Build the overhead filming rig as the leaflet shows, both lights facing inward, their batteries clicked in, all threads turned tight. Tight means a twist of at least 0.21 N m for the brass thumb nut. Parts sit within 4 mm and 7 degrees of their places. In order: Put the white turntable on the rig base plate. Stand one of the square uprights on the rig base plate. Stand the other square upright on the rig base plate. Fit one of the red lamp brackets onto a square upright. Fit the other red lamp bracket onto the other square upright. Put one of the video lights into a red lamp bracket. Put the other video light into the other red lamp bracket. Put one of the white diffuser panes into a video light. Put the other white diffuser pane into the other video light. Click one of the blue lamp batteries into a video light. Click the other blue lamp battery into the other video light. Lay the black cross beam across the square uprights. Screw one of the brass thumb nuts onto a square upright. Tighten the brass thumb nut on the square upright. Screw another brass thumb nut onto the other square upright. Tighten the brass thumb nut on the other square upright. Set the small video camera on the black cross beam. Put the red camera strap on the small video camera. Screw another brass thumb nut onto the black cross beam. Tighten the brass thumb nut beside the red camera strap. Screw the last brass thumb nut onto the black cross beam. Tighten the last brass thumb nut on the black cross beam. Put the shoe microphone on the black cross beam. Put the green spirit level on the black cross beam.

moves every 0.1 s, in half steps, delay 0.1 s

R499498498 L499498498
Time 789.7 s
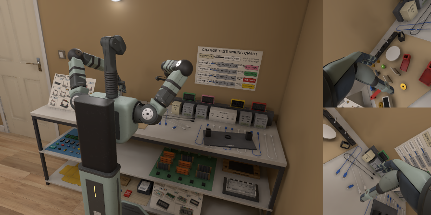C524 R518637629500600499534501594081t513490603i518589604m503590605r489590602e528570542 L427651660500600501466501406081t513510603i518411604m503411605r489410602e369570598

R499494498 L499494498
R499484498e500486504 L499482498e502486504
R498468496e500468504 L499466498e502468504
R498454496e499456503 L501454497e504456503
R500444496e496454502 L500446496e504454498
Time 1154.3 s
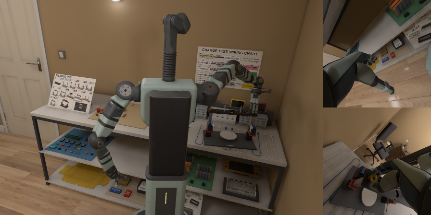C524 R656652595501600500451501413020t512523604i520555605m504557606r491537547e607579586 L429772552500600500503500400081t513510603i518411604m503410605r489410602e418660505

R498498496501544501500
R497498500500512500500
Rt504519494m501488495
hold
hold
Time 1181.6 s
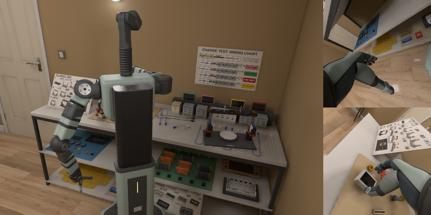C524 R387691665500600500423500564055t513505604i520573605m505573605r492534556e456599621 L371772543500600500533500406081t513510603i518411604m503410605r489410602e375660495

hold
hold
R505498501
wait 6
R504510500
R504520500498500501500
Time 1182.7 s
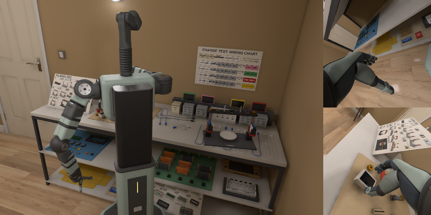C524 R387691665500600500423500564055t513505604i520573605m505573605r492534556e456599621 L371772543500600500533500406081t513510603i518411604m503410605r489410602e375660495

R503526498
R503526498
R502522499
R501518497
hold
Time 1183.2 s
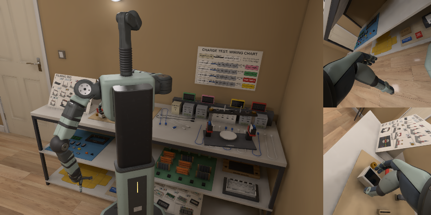C524 R387697665500600499423500564055t513505604i520573605m505573605r492534556e455606620 L371772543500600500533500406081t513510603i518411604m503410605r489410602e375660495

R503502498
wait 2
Rt499503500i500497500m500498500
Rt499507500i500494500m500495500
Rt500509500i500491500m500492500
Ri500495500m500490500
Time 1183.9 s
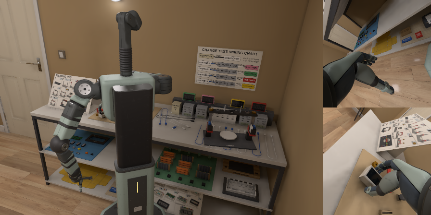C524 R387698665500600499423500564050t512508604i520570605m505571605r492534556e455607620 L371772543500600500533500406081t513510603i518411604m503410605r489410602e375660495

Ri500498500m500495500
Rt500499500m500501500
Rt500507499i500496500m500498499r500500499
Rt501515498i499493499m500493498r500500497
Rt501519496i499490498m500490497
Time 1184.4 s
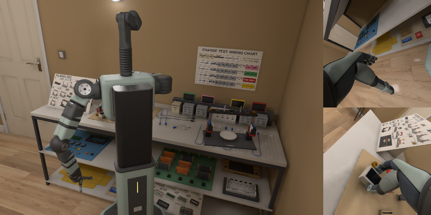C524 R387698665500600500423500564040t513513604i520566605m505566605r492534555e455607620 L371772543500600500533500406081t513510603i518411604m503410605r489410602e375660495

Rr500500498
Rt501519496i499489499m499489498r500500498
Rr500500498
Rr500500498
R503494498
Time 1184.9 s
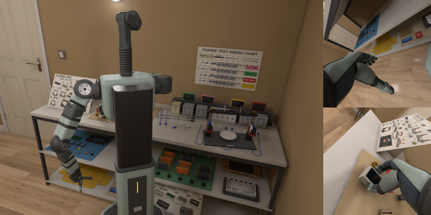C524 R387698665500600500423500564037t513515604i519564606m505564605r492534551e455607620 L371772543500600500533500406081t513510603i518411604m503410605r489410602e375660495

R511476496500504500500r500500498
R525454495500510500500
R552432490500520500500
R580418486498532501500r500501498
R599418487498540501500
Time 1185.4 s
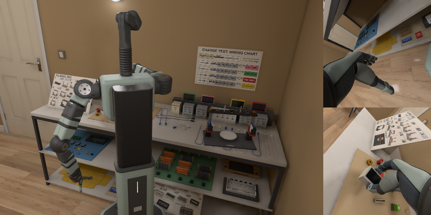C524 R395688664500600500431500572037t513515604i519564606m505564605r492534549e459595623 L371772543500600500533500406081t513510603i518411604m503410605r489410602e375660495

R609428492500544500500
R616440497499546498500
R622450503497548499500r500501499
R626458506498550501500
R630466508500552500500
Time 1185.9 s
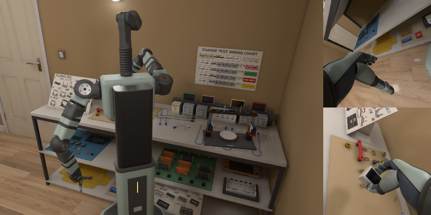C524 R424671663499600499465501594037t513515604i519564606m505564605r492535547e474571626 L371772543500600500533500406081t513510603i518411604m503410605r489410602e375660495

R632474509499554498500
R632478511497554499500e559478505
R633482510497554499500e560482504
R633486510499554498500e557486502
R631486507499554498500
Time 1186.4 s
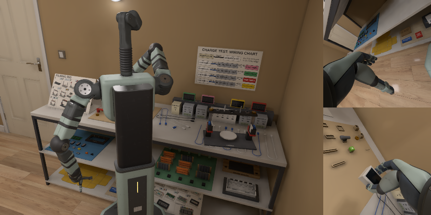C524 R462665666499600499518501598037t513515604i519564606m505564605r492536547e493561626 L371772543500600500533500406081t513510603i518411604m503410605r489410602e375660495

R630486505500554500500
R631488502500556500500
R633490501500556500500
R632488500499556498500
R631486495499558498500
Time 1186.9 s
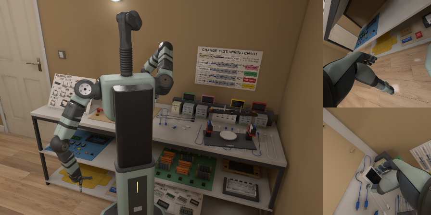C524 R493662667498600499559502580037t513515604i519564606m505564605r492536547e506559625 L371772543500600500533500406081t513510603i518411604m503410605r489410602e375660495

R630484489500558500500e567502489
R628484486500558500500
R628482481500560500500
R628480477500560500500
R626476473500562500500
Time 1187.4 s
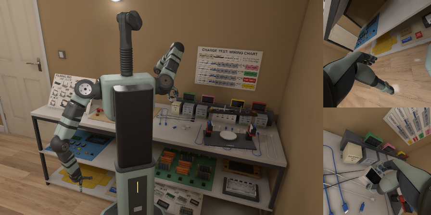C524 R527658664498600500593502538037t513515604i519564606m505564605r492536547e524559622 L371772543500600500533500406081t513510603i518411604m503410605r489410602e375660495

R622474466500562500500e542494473
R620472460500562500500e535490473
R617468455500562500500e524486474
R616464449499562498500e524490474
R613464444499562498500e517490478
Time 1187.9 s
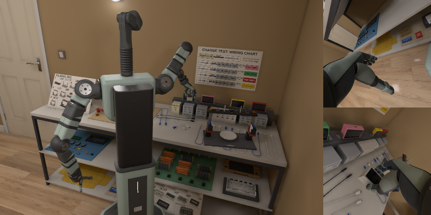C524 R559651654498600501598502481037t513515604i519564606m505564605r492536547e536557614 L371772543500600500533500406081t513510603i518411604m503410605r489410602e375660495

R609462437498562501500e513490483
R605458434500562500500e508492486
R600458430500562500500e510498490
R597458425500564500500e511506496
R593460418500564500500e520514498
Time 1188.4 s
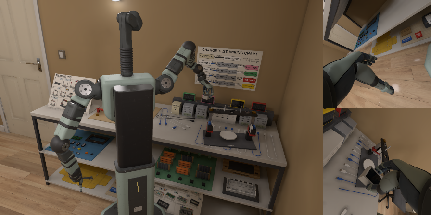C524 R587641637498600502572503430037t513515604i519564606m505564605r492536547e540555609 L371772543500600500533500406081t513510603i518411604m503410605r489410602e374660495

R590462413499564498500e523524503
R588464409499564498500t500520496m500491498r500501500e525534511
R584470405500566500500e532552516
R576484405500566500500
R568500410500562500500
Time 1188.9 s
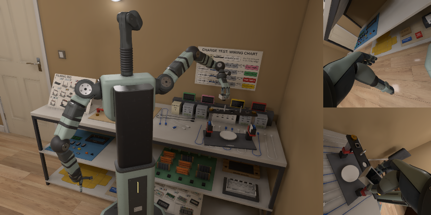C524 R613632611500600502513502401037t512515604i519564606m505564605r492537546e549567611 L371772543500600500533500406081t513510603i518411604m503410605r489410602e375660495

R552518426500548500500
R533534446500532500500
R515540466500516500500
R503538482
R498534492
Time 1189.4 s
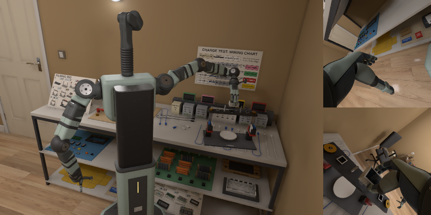C524 R622641599500600502487502401037t511515604i519564606m505564606r492537546e558581608 L372772543500600500533500406081t513510603i518411604m503410605r489410602e374660495

R497530495
R499518498
hold
hold
Rt503519496i499489498m500490497
hold
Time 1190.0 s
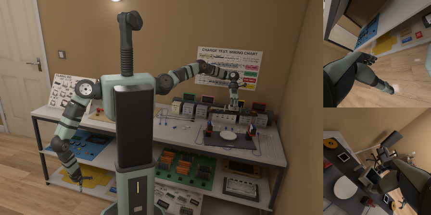C524 R622645599501600502487502401037t511515604i519564606m505564606r492537546e560582608 L371772543500600500533500406081t513510603i518411604m503410605r489410602e374660495

hold
R496498498
R494498497
R494496497
hold
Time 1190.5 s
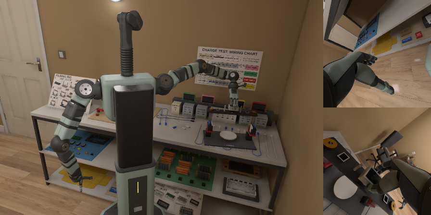C524 R621645599501600502487502401037t513515605i519564606m505564605r492537546e559582607 L371772543500600500533500406081t513510603i518411604m503410605r489410602e374660495

hold
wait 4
R497502499498500497500
R498506501495498496500
R498508501
R497508499
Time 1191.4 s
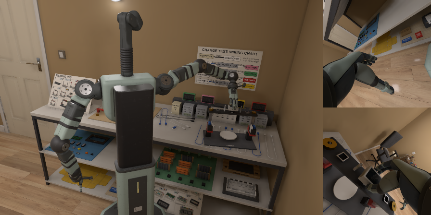C524 R621646599502600501488501401037t513515605i519564606m505564605r492537546e559582608 L371772543500600500533500406081t513510603i518411604m503410605r489410602e374660495

R498510497
R498512497
R499512498
R497510499
Rt500520496
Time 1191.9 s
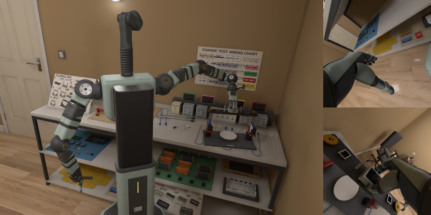C524 R621649599502600500488500401037t513515605i519564606m505564605r492537546e560583608 L371772543500600500533500406081t513510603i518411604m503410605r489410602e374660495

hold
hold
R499500498
hold
hold
hold
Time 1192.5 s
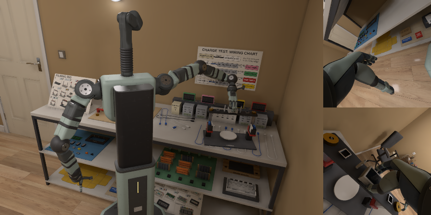C524 R621650599502600500488500401037t512515605i519564606m505564605r492537546e560583608 L371772543500600500533500406081t513510603i518411604m503410605r489410602e374660495

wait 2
Rt501510498i500495499m500495499
Rt501500500i500499500m500499500
Rt500499500i500501500m500501500
hold
Rt499500500i500501500m500501500
Rt500499500i500501500m500501500
Rt500495500i500505500m500505500
Rt500494500i500506500m500507500r500499504
Rm500505500r500497505
Rt501498500m500502500r500498505
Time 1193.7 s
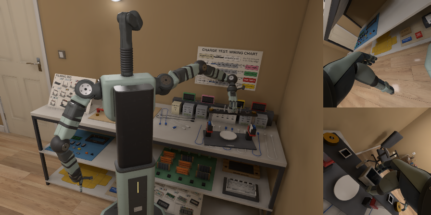C524 R621650599502600500488500401049t512508605i519570606m505570605r492536547e560584608 L372772543500600500533500406081t513510603i518411604m503410605r489410602e374660495

Rr500499505
hold
Rr500500503
hold
hold
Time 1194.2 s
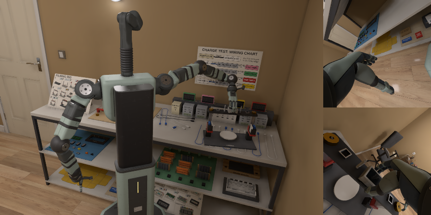C524 R621650599502600500488500401053t513506605i520572606m505572605r492534555e560584608 L371772543500600500533500406081t513510603i518411604m503410605r489410602e374660495

R499484498t500503500i500497500m500496500
R499468498t500505500i500496500m500495500
R499450498m500495500
R496436498t500504500i500496500m500495500
R496424498t500504500i500495500m500495500
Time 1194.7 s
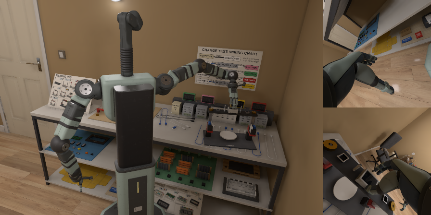C524 R621643599502600500488500401044t513511605i519568606m505567605r492534556e559581608 L371772543500600500533500406081t513510603i518411604m503410605r489410602e374660495

R498420497t500504500i500495500
R499434498t500501500i500499500m500499500
R499456498t500506499i500497499m500497499r500500499
R498478497t500501500i500499500m500500499r500499500
Rt500503500i500498500m500498500r500499500
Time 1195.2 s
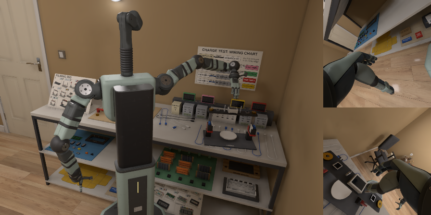C524 R621627599502600500488500401032t513517604i519562605m505561605r492534555e555576610 L371772543500600500533500406081t513510603i518411604m503410605r489410602e374660495

Rt500499500i500501500m500501500r500500501
Rm500501501
R497498499 B501501500
B506508501
B514520502
B521531503
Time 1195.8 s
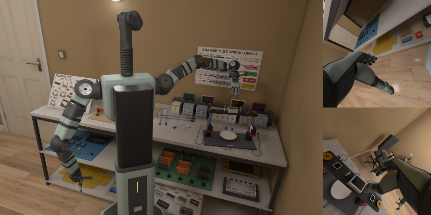C524 R620627599502600500488500401034t513516604i519563605m505563606r492534556e553575611 L371771543500600500533500406081t513510603i518411604m503410605r489410602e373660495

B524534503
B520528503
B511515501
hold
hold
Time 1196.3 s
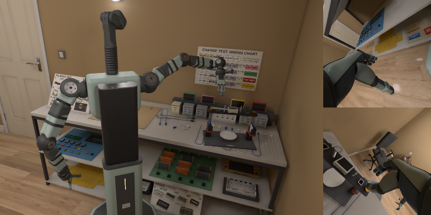C524 R599625607504600500489500401035t513516604i519563605m505563606r492534556e536575616 L352773547501600500534500406081t513510603i518411604m503410605r489410602e357660499

hold
hold
hold
hold
hold
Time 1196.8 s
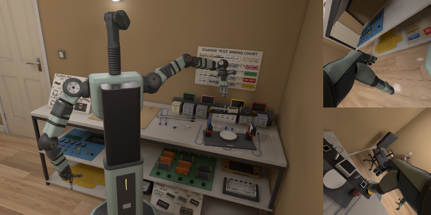C524 R603626605502600500489500401035t513516604i519563605m505563606r492534556e537575616 L354772547500600500534500406081t513510603i518411604m503410605r489410602e358660499

hold
hold
hold
B500502500
B502509500
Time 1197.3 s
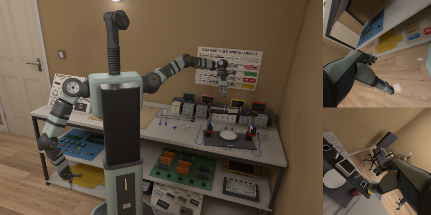C524 R603627605502600500489500401035t513516604i519563605m505563606r492534556e537575616 L354772547500600500534500406081t513510603i518411604m503410605r489410602e357660499

B504519500
B506531500
B508542500
B511551500
B512558500
